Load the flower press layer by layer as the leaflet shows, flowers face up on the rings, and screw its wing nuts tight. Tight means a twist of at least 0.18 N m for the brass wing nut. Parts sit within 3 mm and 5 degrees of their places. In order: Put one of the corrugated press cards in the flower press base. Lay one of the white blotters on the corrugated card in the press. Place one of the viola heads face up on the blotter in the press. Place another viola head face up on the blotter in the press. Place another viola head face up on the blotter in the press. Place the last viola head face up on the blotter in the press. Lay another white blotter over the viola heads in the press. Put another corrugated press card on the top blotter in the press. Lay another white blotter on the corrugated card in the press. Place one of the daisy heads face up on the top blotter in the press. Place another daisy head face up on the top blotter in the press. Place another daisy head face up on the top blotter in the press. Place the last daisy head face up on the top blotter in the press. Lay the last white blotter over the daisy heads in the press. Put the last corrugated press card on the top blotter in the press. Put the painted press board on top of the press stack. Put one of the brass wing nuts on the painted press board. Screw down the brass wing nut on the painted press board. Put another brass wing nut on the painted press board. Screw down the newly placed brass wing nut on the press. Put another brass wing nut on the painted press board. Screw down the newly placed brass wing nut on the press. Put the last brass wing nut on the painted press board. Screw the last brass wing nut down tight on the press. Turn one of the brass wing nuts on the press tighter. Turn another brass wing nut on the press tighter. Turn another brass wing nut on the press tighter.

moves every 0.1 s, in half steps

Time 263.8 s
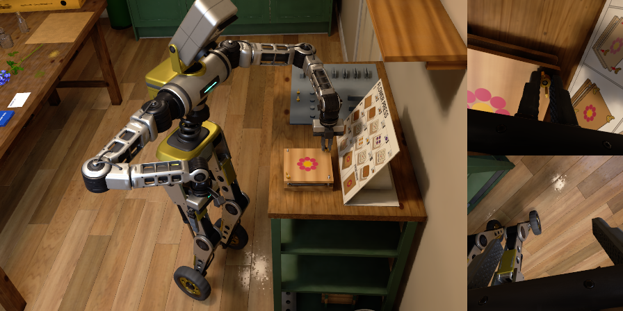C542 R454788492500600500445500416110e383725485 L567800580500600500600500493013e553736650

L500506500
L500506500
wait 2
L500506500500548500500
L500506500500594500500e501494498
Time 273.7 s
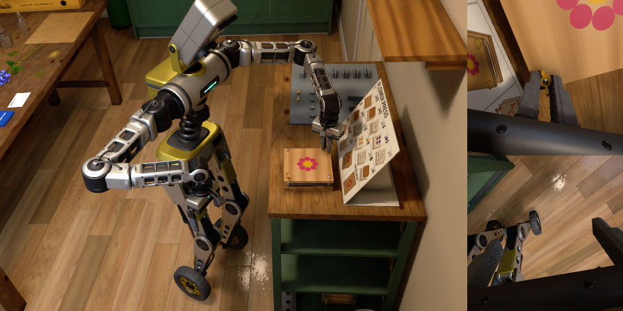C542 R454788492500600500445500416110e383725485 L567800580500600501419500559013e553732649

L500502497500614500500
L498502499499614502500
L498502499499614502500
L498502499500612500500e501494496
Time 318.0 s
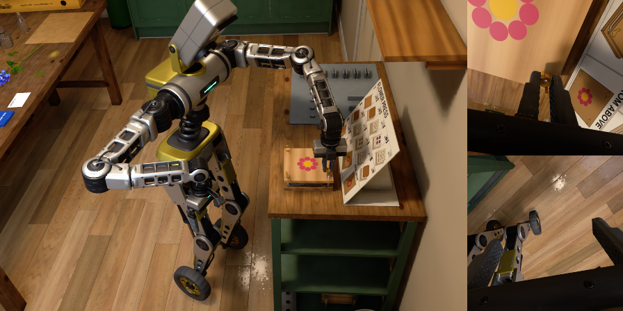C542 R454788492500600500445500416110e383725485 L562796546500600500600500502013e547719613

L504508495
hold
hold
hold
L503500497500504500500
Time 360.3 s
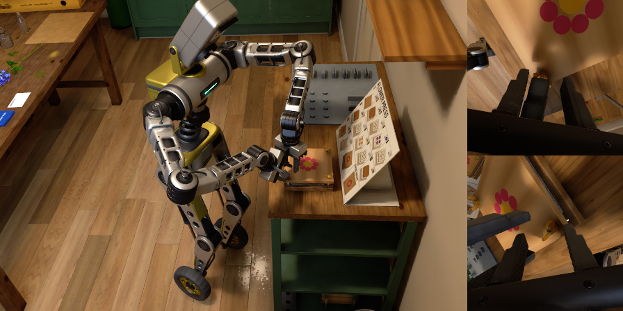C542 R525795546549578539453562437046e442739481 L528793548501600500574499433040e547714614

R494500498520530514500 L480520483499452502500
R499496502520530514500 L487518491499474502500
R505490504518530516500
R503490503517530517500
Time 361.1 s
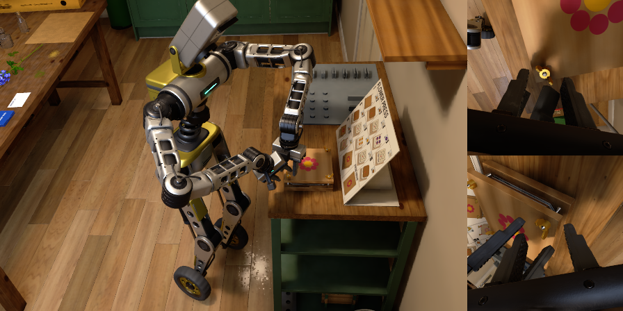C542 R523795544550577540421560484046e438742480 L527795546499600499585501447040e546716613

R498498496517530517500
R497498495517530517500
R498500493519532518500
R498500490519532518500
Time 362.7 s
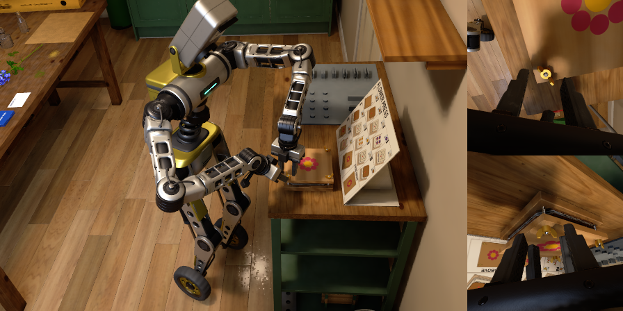C542 R519794541549578539437501577046e432746480 L526795547500600500584500446040e546716612

R495498496520530514500
R495500496520530514500
R497502495521530515500
R496502492521530515500
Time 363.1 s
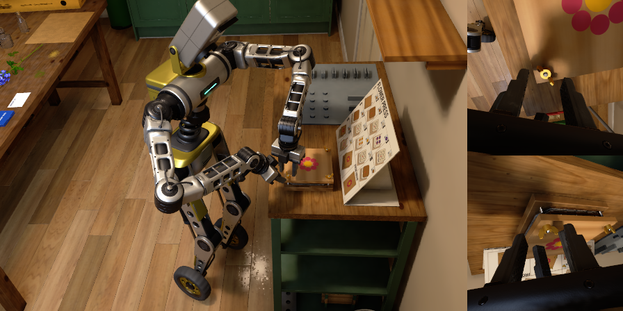C542 R518793541550578538455486588046e431747480 L526795546500600503585501447040e545716610

R496504489523532517500
R495504488527534518500
R496504483530534517500
R496504480533536517500
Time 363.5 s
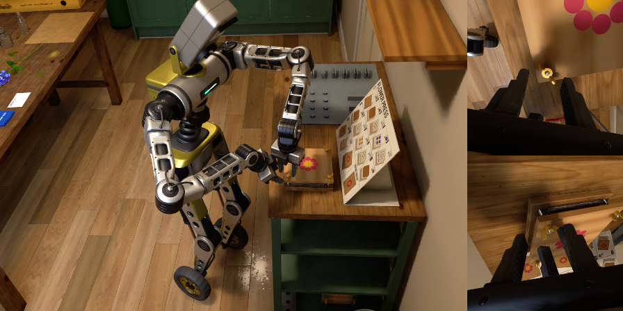C542 R517793542550580534476475594046e432748480 L526795546500600508585504448040e544716607

R494504479537538518500
R494504479541540519500 L506498505479504500500
R497504476544542516500 L507500504
R498506475547544516500e458502493
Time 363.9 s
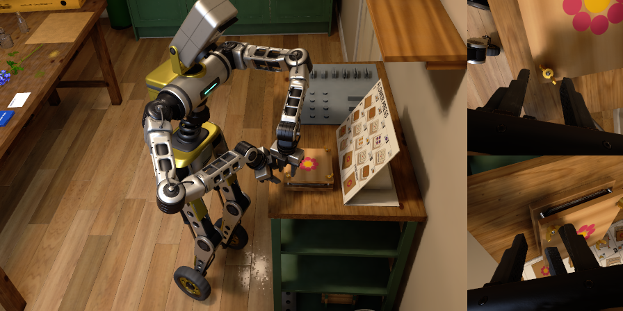C542 R516793542548582531495467594046e432748481 L526795546502599514584506447039e542716604

R498506472551548517500
R500504472557552517500
R506504468562558516500
R501500498498498499500 L501500498500500500500
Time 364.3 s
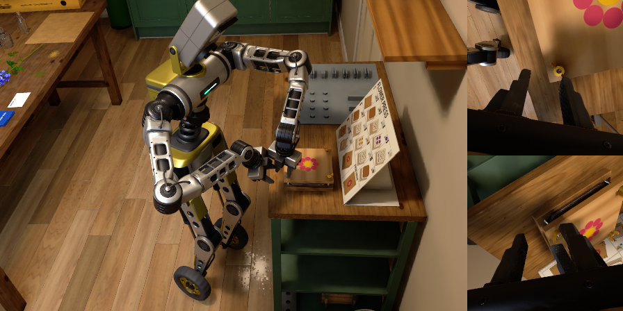C542 R512793542547583530517458589046e430748480 L522796546497599517582512443036e541717603

R506504502488484498500 L503500500
hold
hold
R503500500 L497500497
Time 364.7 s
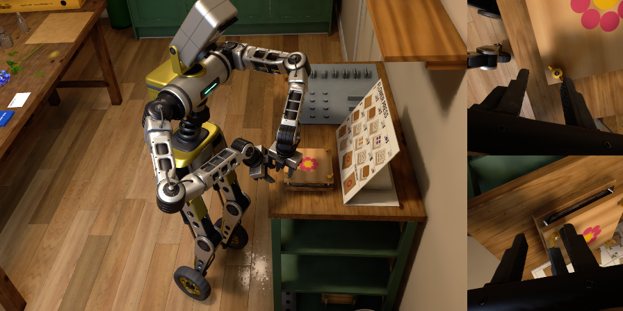C542 R512793543546584528509465593046e432748481 L523796547498598520582513444040e540718601

R503500497
R500498497
R495496496
R493494496
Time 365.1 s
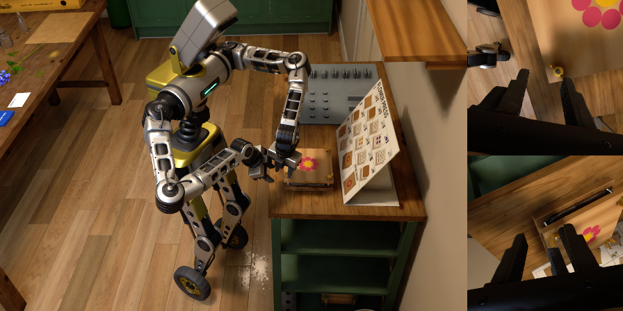C542 R511792543546584528509464593046e432748480 L522796546498598520582513444040e540718602

R491494495
R491494495
R491494495
R490494499
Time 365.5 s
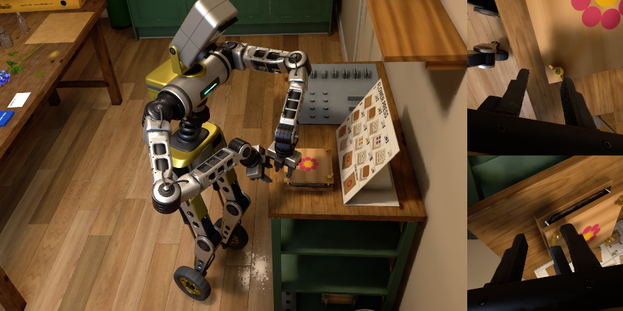C542 R509791542545584529511463592046e429747480 L522796547499598518581511443040e541718602

R490494499
hold
hold
hold
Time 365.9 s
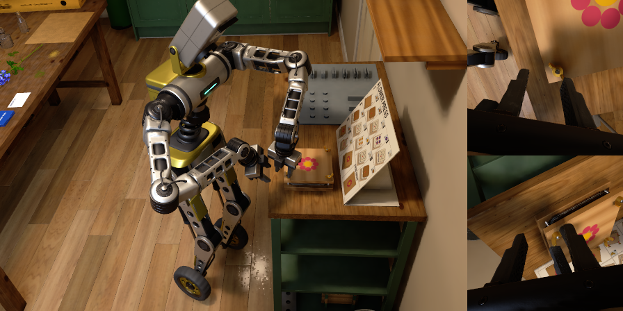C542 R508790542545584529511462592046e428746479 L522796546499598517581511443040e541718602

R479488498
R457476489
R448474469
R452480446
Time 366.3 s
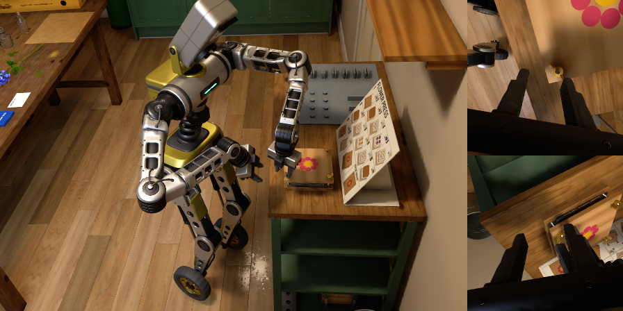C542 R500786537545584529510462592046e419743478 L522796546499598517581511443040e541718603

R460490424
R471498410
R478504402
R479504404
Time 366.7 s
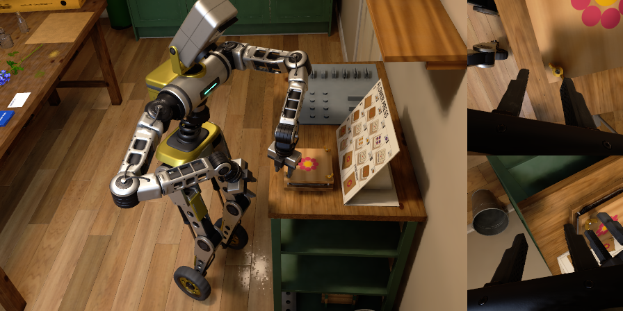C542 R494786517545584529510462592046e402736478 L522796546499598517581511443040e541718603

R480504418
R485504437
R493502465
hold
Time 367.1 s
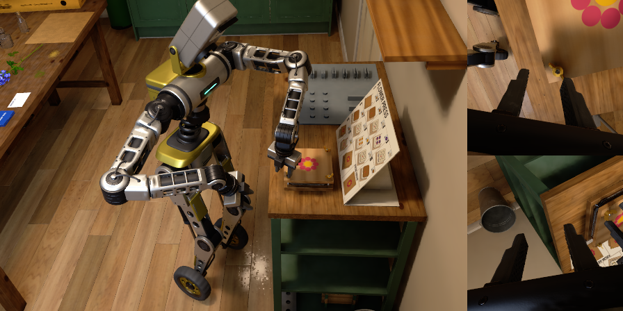C542 R491786506545584530510462592046e395734480 L522796546499598517581511443040e541718603

hold
hold
hold
L506496500494498500500e504486508
L510490501487496500500e512482523
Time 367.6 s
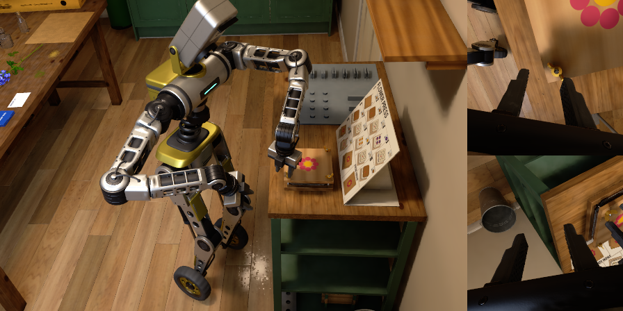C542 R491786506545584529510462592046e395734480 L523795546499599515582509443040e541717603

L514484502480494499500
L516486500477492499500
L513498500483494499500
L507514501490496499500
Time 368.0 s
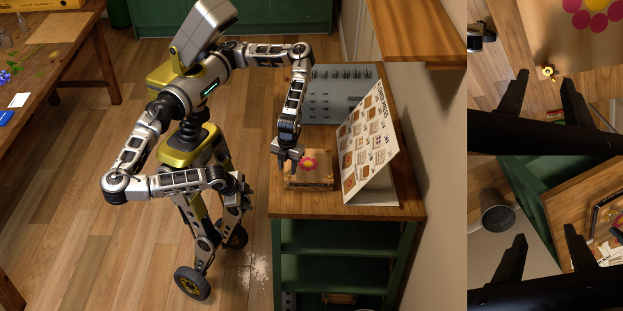C542 R491786506545584529510462592046e395734480 L526794547500600501584501446040e545714611

L503514500
hold
hold
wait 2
Re500490500 L503512500
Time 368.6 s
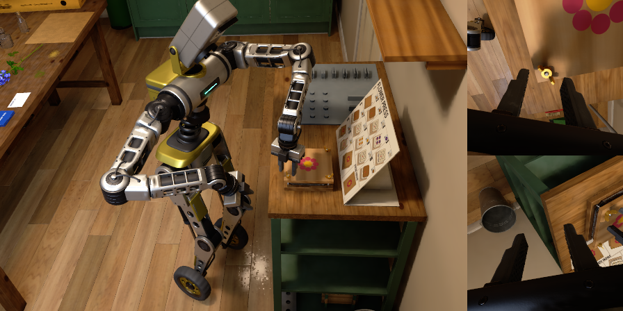C542 R491786506545584529510462592046e395734480 L526795547500600500585500447040e546715611

L504524501500498500500
L502528501
L502524501
R500498500 L501512498
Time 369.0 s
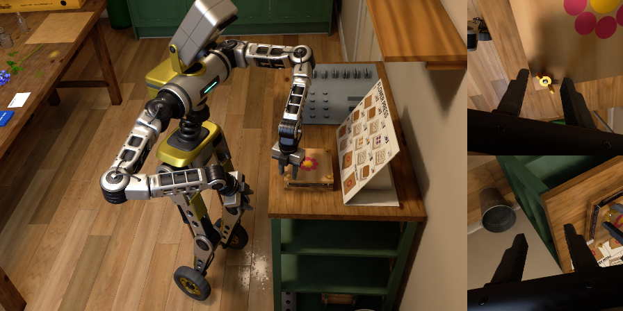C542 R491786506545584529510462592046e395733480 L527800547500600500585500448040e546717611

hold
hold
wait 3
L499498502
hold
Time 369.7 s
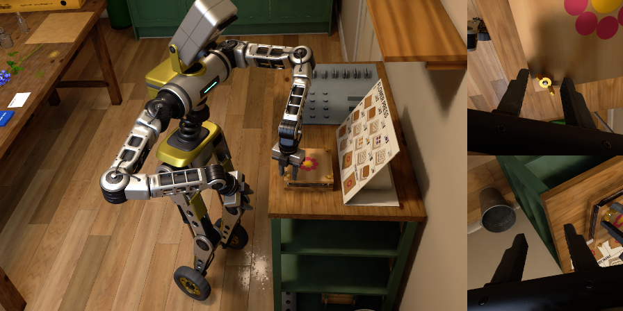C542 R491786506545584529510462592046e395733480 L527800547500600500585500448040e546717610

hold
hold
L501500498500500500460
hold
hold
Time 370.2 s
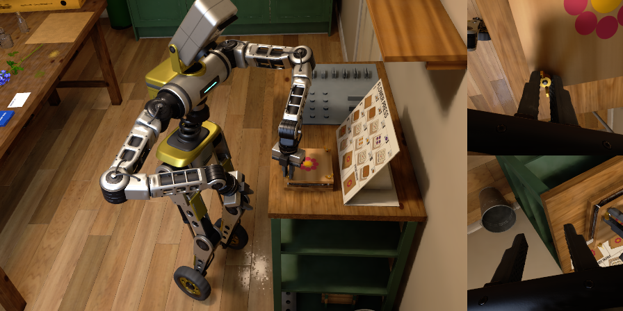C542 R491786506545584529510462592046e395732480 L527800547500600500585500448013e546717610

L500500500
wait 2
L500502500500546500500
L500502500500592500500e502508501
L500504500500610500500
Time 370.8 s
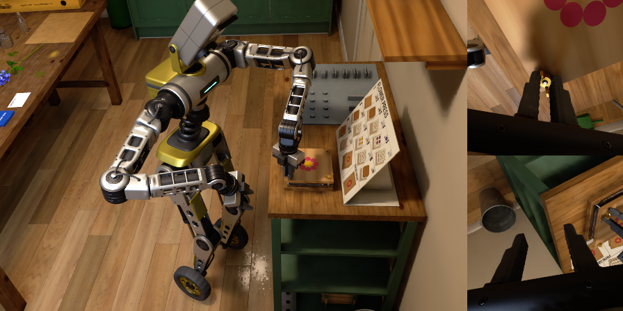C542 R491786506545584529510462592046e395732480 L527800547500600500564500423013e546718611

L500506500500612500500e500504500
L500508500500612500500
L500508500500612500500
L500510500500614500500
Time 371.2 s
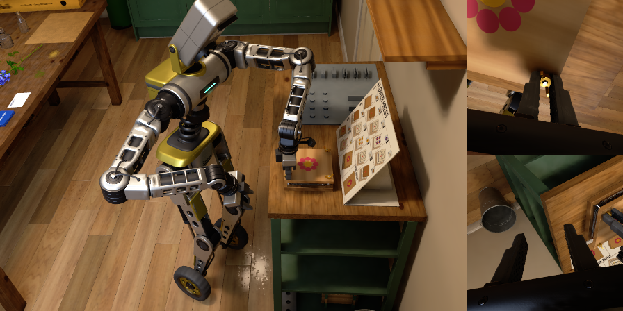C542 R491786506545584529510462592046e395733480 L527800547500600500496500400013e546720611

L500512500500614500500e500506500
L500512500500612500500e500502500
L500512500500612500500e502510501
L500512500500612500500e502512501
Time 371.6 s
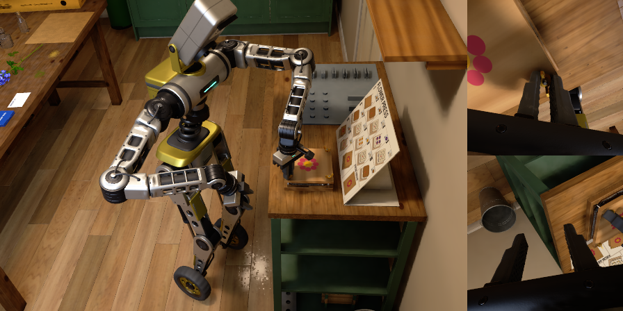C542 R491786506545584529510462592046e395732480 L527800547500600500423500436013e546720611

L500512500500612500500e500510500
L500512500500614500500e500508500
L500512500500608500500e500508500
L500512500500574500500
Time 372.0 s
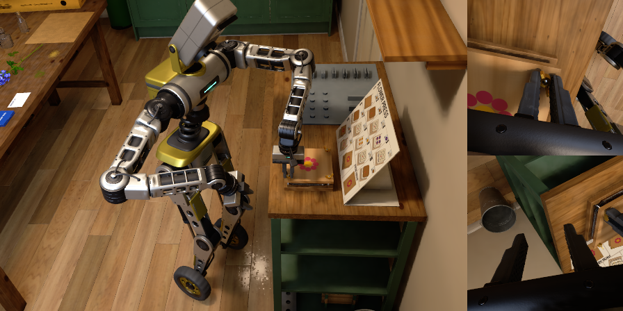C542 R491786506545584529510462592046e395733480 L527800547500600500403500523013e546721611

L500510500500536500500
L500510500500520500500
L500510500500518500500
L500510500500516500500
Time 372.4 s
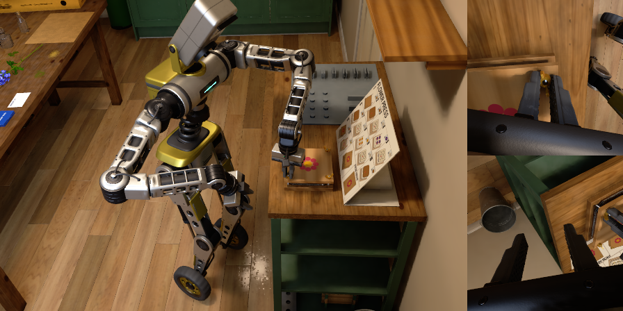C542 R491786506545584529510462592046e395733480 L527800547500600500410500543013e547722612

L500510500500516500500
L500510500500516500500
L500510500500516500500
L500510500500516500500
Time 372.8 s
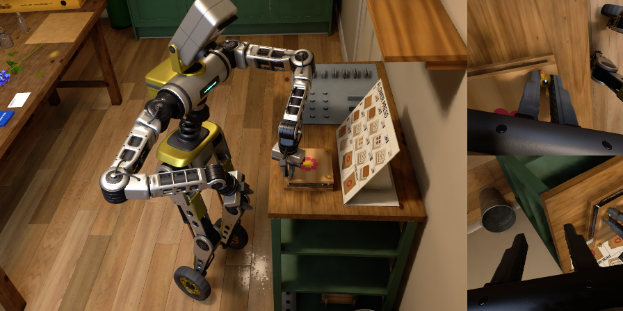C542 R491786506545584529510462592046e395733480 L527800547500600500414500552013e547722612

L500510500500518500500
L500510500500518500500
L500510500500518500500
L501500498500500500500
